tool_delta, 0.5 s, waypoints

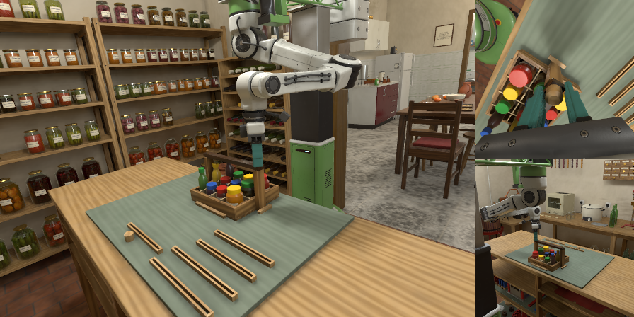R 39 250 778, 0 100 0, -4 0 -100, 33. Base. Camera 430, -3 29 96, 100 9 0

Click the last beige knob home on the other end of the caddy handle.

R496501466500500500500 B500500500
